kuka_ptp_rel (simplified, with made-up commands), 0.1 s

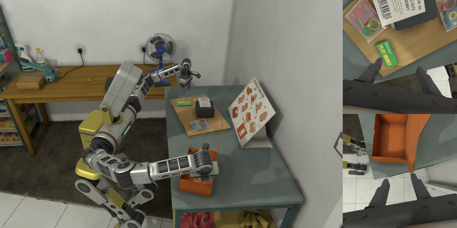R joints 116 32 -104 53 -48 94 -84, 555 -195 246, 0 44 -90, 95 28 14, 49. L joints 105 97 -78 86 -96 116 -25, 285 598 164, 0 3 -100, -22 -98 -3, 77. Torso joints 274. Base. Camera 633 -969 1131, -22 78 -59, 96 28 0

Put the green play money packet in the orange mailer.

R: PTP_REL {A1 -0.74, A2 -1.91, A3 0.09, A4 -4.66, A5 1.11, A6 1.30, A7 1.07}
L: PTP_REL {A1 -1.26, A2 1.09, A3 -0.47, A4 -0.75, A5 -0.85, A6 -1.88, A7 5.13}
